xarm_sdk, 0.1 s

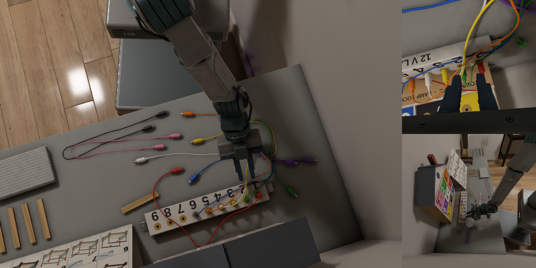R 571 275 78, 72 24 -65, -21 97 13, 20. Camera 726 166 1309, -21 -1 -98, -3 100 -1
arm.set_servo_cartesian([571.3, 275.1, 78.4, 168.7, 48.5, -176.5])
arm.set_gripper_position(157)

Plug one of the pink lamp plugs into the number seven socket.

arm.set_servo_cartesian([557.4, 229.7, 90.8, 158.9, 34.0, -193.1])
